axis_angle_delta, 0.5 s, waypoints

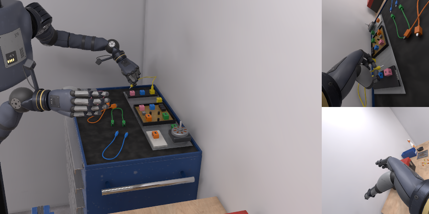R 541 -210 378, 76 65 -4, 63 -72 28, 96, tips 15 -12 123, 21 106 124, 4 106 125, -13 107 122, -28 104 102. L 382 550 71, 37 19 -91, -71 69 -15, 1, tips 18 -34 107, 19 -55 108, 7 -45 63, -10 -42 56, -22 -42 51. Base. Camera 960 -1114 841, -23 87 -45, 96 28 6

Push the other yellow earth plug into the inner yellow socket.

right position: 0.0 0.0 0.0
left position: 9.3 -0.9 2.8; rotation: 0.88 -0.47 0.08 31.6; gripper: 0.0; thumb: 0.3 -2.4 -1.7; index: 0.5 2.0 -1.5; middle: 0.0 0.0 0.1; ring: -0.1 -0.1 -0.1; little: 0.1 0.0 0.0
base: 0.0 0.0 0.0
